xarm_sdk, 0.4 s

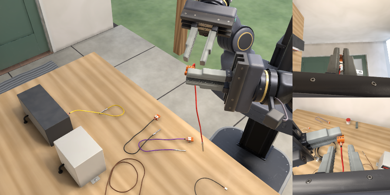R 583 -90 426, 84 26 -48, 30 -95 1, 25. L 633 -63 417, 49 -87 3, -11 -3 99, 6. Camera 1014 139 767, -55 -46 -69, -64 77 0
right.set_servo_cartesian([582.6, -89.7, 425.7, 179.4, -61.2, 18.1])
right.set_gripper_position(192)
left.set_servo_cartesian([632.7, -63.1, 416.7, 88.2, -6.4, 29.8])
left.set_gripper_position(48)

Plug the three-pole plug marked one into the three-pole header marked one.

right.set_servo_cartesian([582.8, -89.9, 425.7, 179.4, -61.2, 18.0])
left.set_servo_cartesian([632.8, -63.0, 416.8, 88.2, -6.4, 29.8])
left.set_gripper_position(0)
